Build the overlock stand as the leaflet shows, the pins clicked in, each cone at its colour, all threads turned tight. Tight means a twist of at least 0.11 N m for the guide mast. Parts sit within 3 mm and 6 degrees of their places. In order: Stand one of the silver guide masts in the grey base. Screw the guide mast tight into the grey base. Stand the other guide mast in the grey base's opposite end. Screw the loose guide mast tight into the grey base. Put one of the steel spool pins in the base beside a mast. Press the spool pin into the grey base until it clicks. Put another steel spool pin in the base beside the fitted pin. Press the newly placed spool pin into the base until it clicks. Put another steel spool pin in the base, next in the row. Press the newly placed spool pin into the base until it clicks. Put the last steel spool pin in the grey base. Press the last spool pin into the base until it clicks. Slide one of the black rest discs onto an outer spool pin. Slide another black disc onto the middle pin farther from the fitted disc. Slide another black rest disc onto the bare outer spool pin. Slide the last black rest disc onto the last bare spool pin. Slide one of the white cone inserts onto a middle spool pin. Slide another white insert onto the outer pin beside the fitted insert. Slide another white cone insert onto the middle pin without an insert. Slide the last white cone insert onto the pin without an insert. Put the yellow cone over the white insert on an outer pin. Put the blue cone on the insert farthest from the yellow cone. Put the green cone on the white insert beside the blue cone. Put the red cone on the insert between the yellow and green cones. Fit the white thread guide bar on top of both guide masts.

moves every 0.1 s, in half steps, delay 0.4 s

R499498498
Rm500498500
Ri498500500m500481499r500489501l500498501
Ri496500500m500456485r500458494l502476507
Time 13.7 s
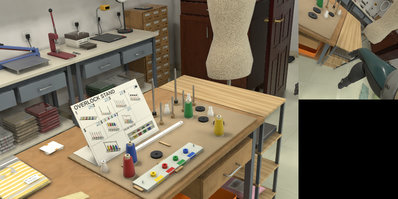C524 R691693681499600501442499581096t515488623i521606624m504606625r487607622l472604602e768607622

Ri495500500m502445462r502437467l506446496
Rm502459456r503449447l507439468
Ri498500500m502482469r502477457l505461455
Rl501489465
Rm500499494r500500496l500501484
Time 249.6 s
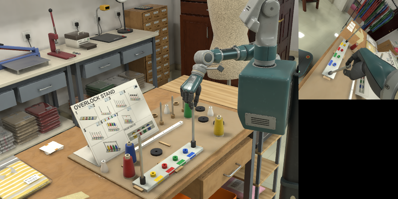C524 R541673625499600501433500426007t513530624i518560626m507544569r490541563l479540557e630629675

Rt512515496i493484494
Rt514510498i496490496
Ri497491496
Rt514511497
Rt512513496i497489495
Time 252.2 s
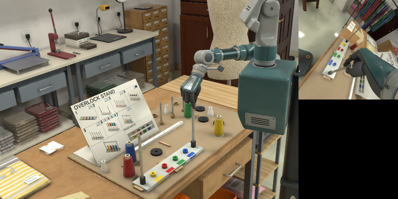C524 R541672626499600501433500426000t507538624i524551625m507544569r490541563l479540557e630629676

Rt511516494i497487494
hold
hold
Rt499496501i498507502
Rt499493501i498510502
Rt499492500i498511501
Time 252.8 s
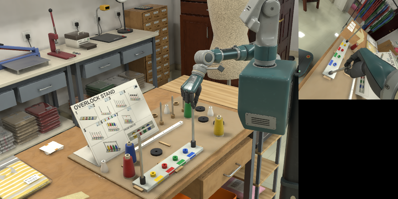C524 R541673625499600501433500426000t516538624i519550624m507544569r490541563l479540557e630629676

Rt498494500i501507501
Rt493498500i505502500
Rt490502500i509498500
Rt489505500i509495500
Rt494507500i505494500
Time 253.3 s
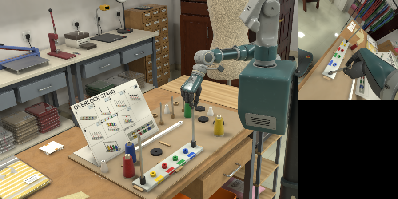C524 R541673625499600501433500426003t516533624i516558626m507544569r490541563l479540557e630629675

Rt503510499i499491498
Rt511514498i495486496
Rt513515496i494485494
Rt514509498i496490497
R501500496t514509497
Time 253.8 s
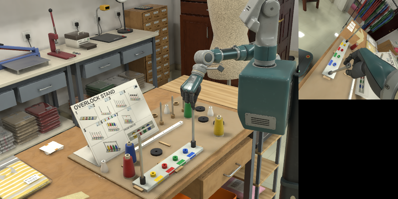C524 R541672625499600501433500426000t504535624i526556626m507544569r490541563l479540557e630629676

Rt514511497i498490496
Rt512513495i497489494
Rt511515495i497488494
Rt511516494
Rt505514494
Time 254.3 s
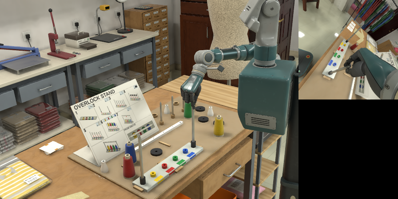C524 R541672625499600501433500426000t507537625i522552626m507544569r490541563l479540557e630629676

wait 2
Rt498494501i498508502
Rt499491501i498511502
Rt498492500
Rt495495500i503506500
Rt491500500i508500500
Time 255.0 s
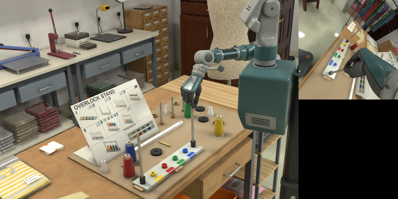C524 R541673625499600501433500426000t518539623i518549624m507544569r490541563l479540557e630629675

Rt489504500i510496500
Rt492506500i507494500
Rt499508500i501492499
Rt508512498i496488496
Rt512515497i494485495
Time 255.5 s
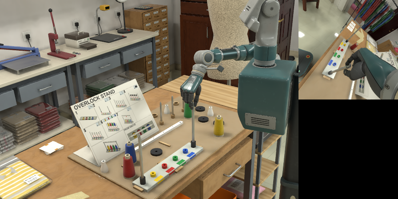C524 R541673626499600501433500426006t512531624i520560626m507544569r490541563l479540557e630629675

Rt514510498i496490496
hold
hold
Ri497490496
Rt511512496i496489495
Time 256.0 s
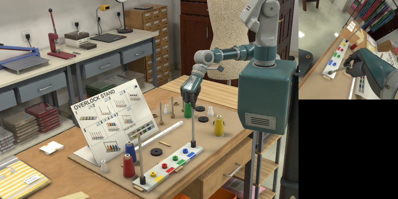C524 R541673626499600501433500426000t507538624i524551625m507544569r490541563l479540557e630629675

hold
hold
Rt510514495i499490495
Ri500493497
Rt500513495i500492496
Rt496505498i501499499
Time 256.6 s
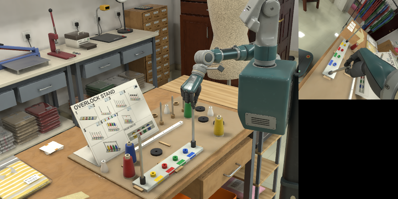C524 R541673625499600501433500426000t511536625i520552625m507544569r490541563l479540557e630629676

Rt492495500i502507501
Rt492493500i503510502
Rt494493500i500509502
Rt500496500i498505501
Rt504498500i495502500
Rt505499500
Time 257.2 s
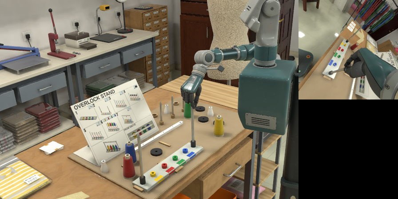C524 R541673625499600501433500426000t515536624i521553624m507544569r490541563l479540557e630629675

Rt499501500i501500500m500500501
Rt500501500i499501500m500499504r500500502l500500501
Rt501501500i497502499m499499505r500499503l500499503
Rt502499500i497503499r500499503
hold
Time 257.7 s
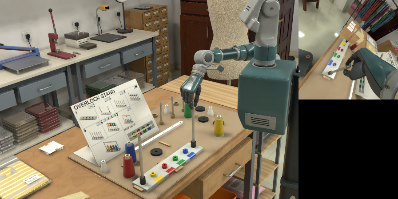C524 R541673625499600501433500426007t514531624i517560626m507544569r490541563l479540557e630629675

R498500500
hold
hold
R501498496
hold
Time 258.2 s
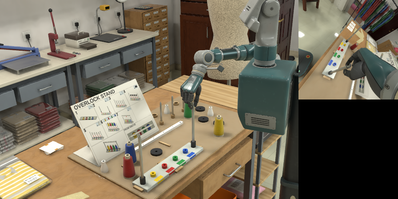C524 R541673625499600501433500426007t514531624i516562625m506543574r490540566l478539560e630629676

Rt500502500
Rt501505500i500498500
hold
Rt501504500i500497501
Rt500499500i500497501
Ri500496500
Ri500494500
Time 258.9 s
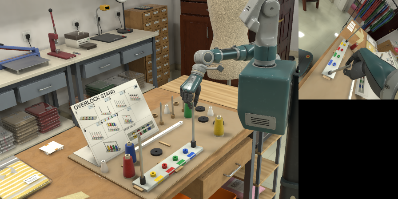C524 R540673626499600501433500426004t515533624i516562625m506543574r490540566l478539560e630629676

Ri500494500
Rt501505499i501495498
Rt501511497i502490495m500500497r500500498l501500498
Rt502517495i503485493r500500497
Rt501515495m501500497l501500497
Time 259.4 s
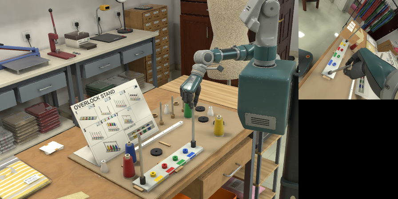C524 R540673626499600501433500426003t515533624i516558626m506543574r490540566l478539560e630630676

Rm501500497r500500497
Rm500500497r500500497l501500497
Rm500500497r500500497
hold
Rm500500497r500501497l500500498
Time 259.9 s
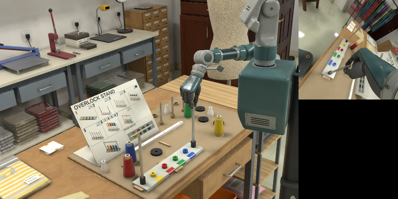C524 R540673626499600501433500426000t515535624i516557625m506544571r490540563l479539557e630630676

hold
hold
Rm500500497r500501498l500501498
hold
hold
Rm500501499r499501499l500501499
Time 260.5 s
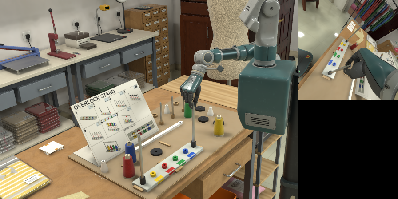C524 R540673626499600501433500426000t515535624i517557625m506544566r490540558l479539553e630629676

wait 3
Rt501510497i501491497m500500501r500500501l500500501
Rt500497500i500503500m500500502r500499502l500499502
Rt499495500i501505500m500499503r500499503
Rt496497500i505503500l501499502
Rt491501500i508499500m500500502r500500502
Rt490504500i509496500m500500502r500500502l501500502
Rt493506500i506494500m500500502
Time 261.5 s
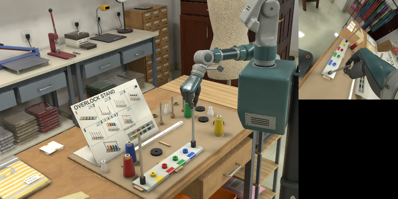C524 R540673626499600501433500426001t515535624i516558626m507545564r490542557l478541552e630629676

Rt501508500i501492499
Rt508512498i495488496m500500501r500500501
Rt512514496i493485494m500500501
Rt513509498i495490496l500500501
Rm500500501r500500501
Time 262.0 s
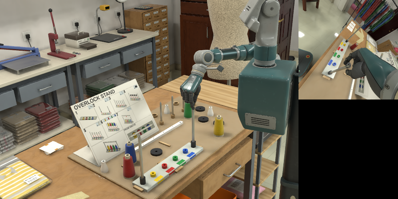C524 R540673626499600501433500426001t505535624i527557626m507544568r490541561l479540555e630629676

Rt514510497i498490496
Rt514512496i497489495
Rt514513495i497488494
Rt514514495i497487494
Rt514515494i498486494
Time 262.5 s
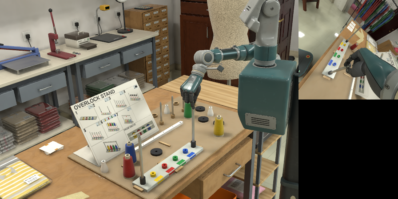C524 R541673626499600501433500426000t507539624i523553625m506544569r490541562l478540556e630630676

hold
Rt514516494
Rt509498500i499503500
Rt504491501i499509501
Rt503490502i499509501m500500501
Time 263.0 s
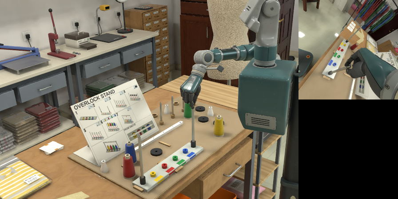C524 R541673625499600501433500426000t507538623i518554625m506544569r490541562l478540556e630630676

Rt499494501i502505500
Rt492499500i506500500
Rt488503500i510497500
Rt489505500i510495500
Rt496507500i504493500
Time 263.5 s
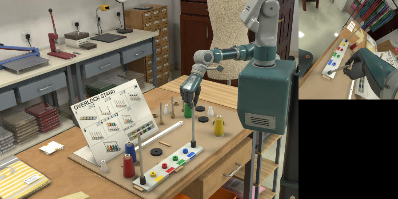C524 R540673626499600501433500426004t517533624i516560625m507544570r490541562l478540556e630629676

Rt505511499i497489498
Rt511514497i493485495
Rt514509498i495489496
Rt513509498
Rt513510497i497490495
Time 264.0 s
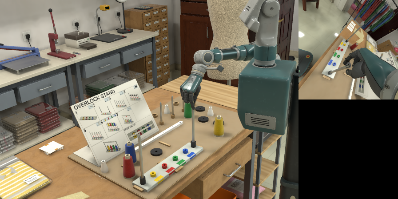C524 R540673626499600501433500426000t505536624i527556625m507544570r490541562l478540556e630629676

Rt513511496i496489494
Rt513512496i496488494
Rt513513495i496487494
Rt514514495
Rt515515494i499486494
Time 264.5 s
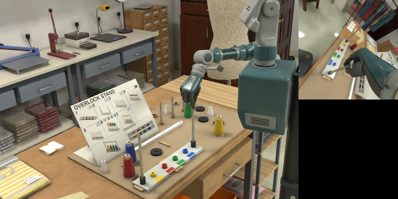C524 R540673626499600501433500426000t508539624i523553625m507544570r490541562l478540556e630629676

Rt516516494
Rt510515495
Rt509509497i499492496
Rt509498500i497502499
Rt510493501i497507500
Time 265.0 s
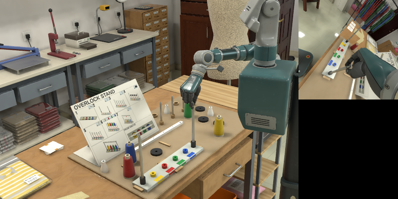C524 R540673625499600501433500426000t507537623i518554625m507544570r490541562l478540556e630630676

hold
Rt503496500
R501498496500500500500t499499500i500501500
Ri501501500
Rt501500500i500501500
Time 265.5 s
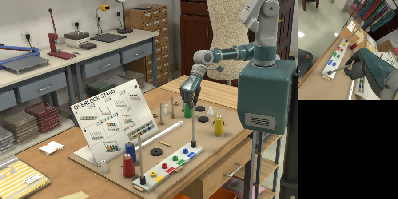C524 R540673626499600501433500426004t515533624i516559625m507544570r490541562l478540556e630629676

R501500496t500501500m500500502r500500502l500500502
Rt499501500r500499503
Rt498498500i499503500m500500502r500499503
Rt499492500i499508500m500500502r500500502l501500501
Rt500489500i500511500
hold
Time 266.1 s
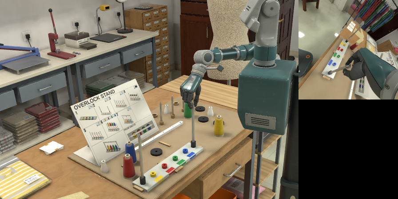C524 R540672626499600501433500426007t517531624i516562625m507544571r490541563l478540557e630629676

Rl500499501
hold
hold
R501500496497500497500
R501500494494500492500
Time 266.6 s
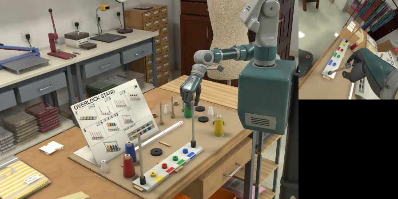C524 R541673626499600501433500426021t515522624i515572625m507544574r490540566l479540559e630629676

R501502496487500485500
R496504499481500477500
R494508501475500474500
R493510503475500474500
R495522503475500474500
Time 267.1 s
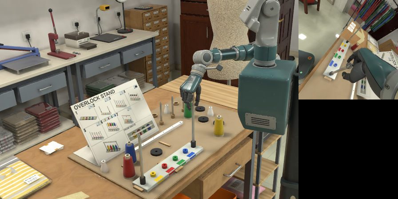C524 R541673625503600498433500426023t515520624i516573625m507544574r490540566l478539559e629630676

R496540501476500472500
R498566500481500477500
R498592500489500487500e482530496
R500608498e491532494
R503612497e492534492
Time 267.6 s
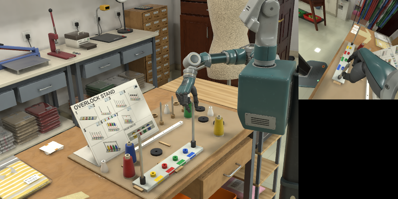C524 R540677626526593476433499426023t515520624i516573625m507544574r490540566l478539559e621634676

R503610497
R501608496
R500594498
R502570499
R502540499
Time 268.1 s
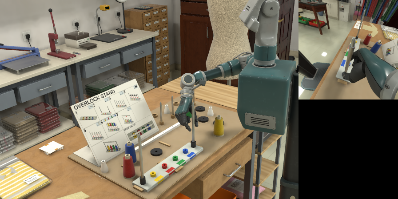C524 R540702626534588468433500426023t515520624i516573625m507544574r490540566l478539559e616643675

R501516496
hold
hold
R500498498
R500496500t500504500i500497500
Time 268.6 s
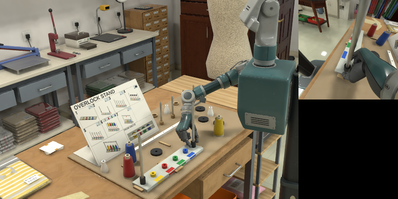C524 R540721626534589469433500426023t515520624i516573625m507544574r490540566l478539559e613652672

R498496501t501517497i501484497m500500498r500500498l501500498
R498496500t500504500i500497500m500500501r500499500l501500500
Rt499501501i499498501r500500501
Rt500506499i500495499m500500501r500500501l500500501
Rt502527491i504473490m500500497r500501498l500501498
Rt505543478i508459477r500500497l500500497
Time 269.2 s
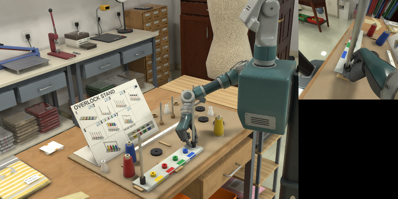C524 R540721626534589469433500426011t516528623i516565624m507544573r490540565l479539558e613652672

Rt506545476i508460476m500500497r500500497l501500497
R500498498500506500500t506545475i509460475m500500497r500500497l501500498
R500498498500512500500m500500497r500500497l501501498
R500498498500516500500m500500497r500500497l500500498
R500498498502518500500m500500497r500500497l500500498
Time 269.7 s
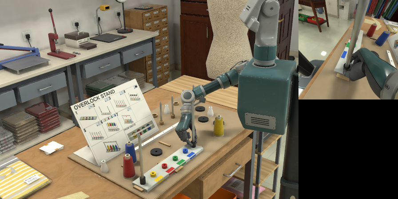C524 R540721626534589469433500426008t516529623i516562624m507544571r490540564l479539557e613652672

R500498498502518500500
R500498498500518500500i509459475m500500497r500501497l500501498
R500500498500520500500
R500500498500520500500m500500497l500501498
R500498498500514500500
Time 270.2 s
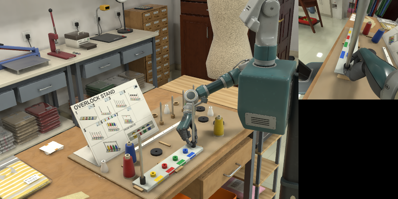C524 R540721626530589465425500434007t515531623i515562624m507544567r490540560l479540554e616651672

R499500498500510500500t510543476m500501498r499501499l500501499
R498500500500508502500
R498500500500506502500
R499500498502506500500t511542476r500502499e503490503
R499500498502508500500
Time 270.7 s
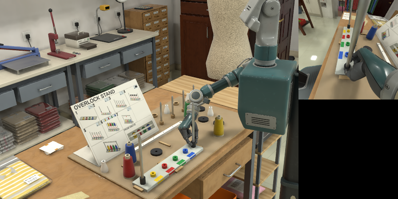C524 R540721626525589461416500446007t511532623i516563624m507544563r490541557l479541551e621649673

R498500500500508502500
R498500500500508502500
R499500498500508500500t513542476
R499500498500508500500
R498500500500506502500
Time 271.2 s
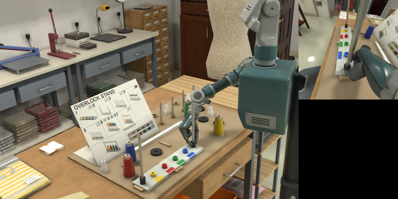C524 R540721626523589460413500452007t511532622i516563624m507545562r490543556l478542551e622647673

R499500498501506502500
R499500498502508500500
R499500498500508500500
R499500498500508500500
R499500498500508500500
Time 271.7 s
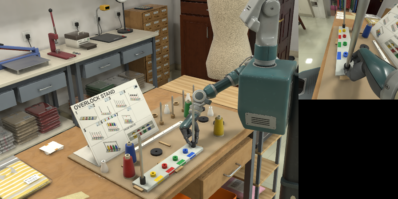C524 R540721626520589458410500456007t512532623i516563624m507545562r490543556l478542551e624647673

R499500498500508502500t514542476
R499500498501508502500
R499500498502508500500
R499500498500508500500
R499500498500508500500
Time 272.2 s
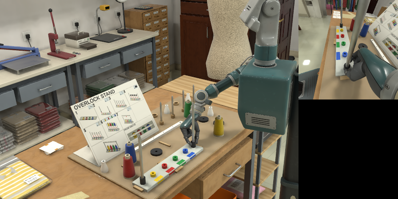C524 R540721626518589457408500462007t512532623i516563624m507545562r490543556l478542551e625646673

R500500498500508500500
R501500496500506500500
R501500496500508500500
R500498498500500500500
hold
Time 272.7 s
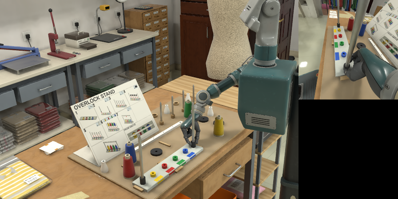C524 R540721627515589456405500468007t513531623i516563624m507545562r490543556l478542551e627645673

hold
hold
hold
R501498496500506500500
R501498496500512500500t513542476i509459475
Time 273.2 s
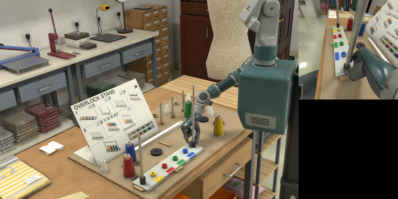C524 R540721627515589456405500468007t514532623i516563624m507545562r490543556l478542551e627645673

R502500499502518500500
R502500499502518500500
R501498496500500500500
hold
hold
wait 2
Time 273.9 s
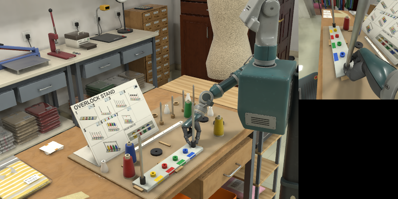C524 R540721627510589455402500478007t514532623i516563624m507545562r490543556l478542551e630643673

Rt513539480i509462479
Rt506519493i503481493
Rt500499500i500501500
hold
Rt501499500i500502500
Rt501499500i500502500
Rt501497500i500503500
Rt501489500i500509500m500499505r500498504l500499504
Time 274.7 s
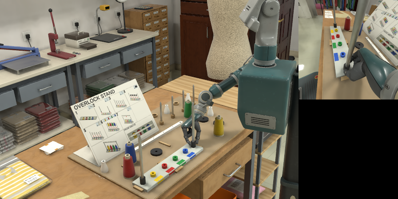C524 R540721626512589455403500475009t513530623i515564624m507545562r490543556l478542551e629644673

Rt501490501i500508501m500498507r500499503l500499503
Rt501494501i500505501m499499508r500498507l501498506
Rm499500506r500499504l500499503
Rm500500505r500500504l500500503
R500498498m500500503r500500502l500500502
R499486504r500500502
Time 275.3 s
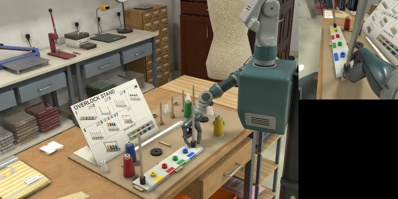C524 R540721626512589455403500475023t514521623i515573625m507544567r490542559l478541554e629644673

R495470513t500501500i500499500m500500501r500499503l501499502
R490452526t500505500i500495500r500499502
R483442539
R472444557502500500500t500504500i500495500
R461454571506502501500t500503500i500495500
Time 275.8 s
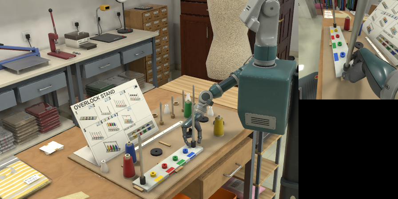C524 R540720627511589455403500475025t515519624i515575626m506543574r490541564l478540558e629643673

R452462579510504502500t500503500
R452468583512506503500t501506499i501492498
R452470583512508503500t500499500i500499500
R452472583514508503500t500504499i500495499e464496506
R452472583514508503500t501516496i502485495m500500497r500500498l500501498
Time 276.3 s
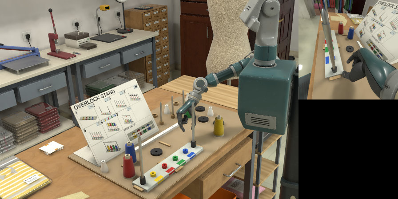C524 R534707640511590457403500476016t515524624i515569626m506543574r490540566l479539559e629640674

R450470583516508504500t499500500i499503500m500501500r499500500l500501500
R452468583516508504500i499507502m500500501r500500501l500500501
R452466583514508503500t499491502i498511503r500500501
R454468580512506503500t500496501
R455468578512506503500
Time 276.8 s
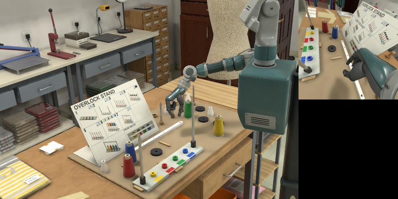C524 R521699664506594466402500482004t516532623i516559624m506543574r490540566l479539559e621639675

R463474567510506500500
R474480549508504500500
R485488527
hold
hold
